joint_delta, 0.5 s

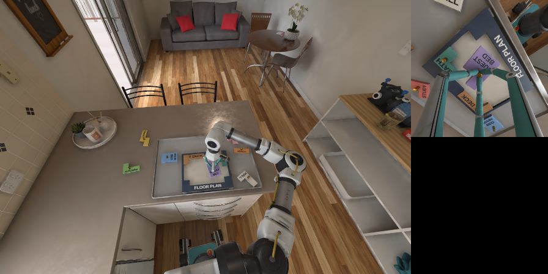R joints 91 46 -81 101 -89 98 129, 498 -149 82, -1 1 -100, -29 96 1, 7, tips 0 -10 198, 8 4 199, -10 5 199. Torso joints 343. Base. Camera 88 -22 960, 59 -12 -80, -20 -98 0

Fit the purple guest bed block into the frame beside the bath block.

R486572503488490494561498t500513495i481490491m520489491
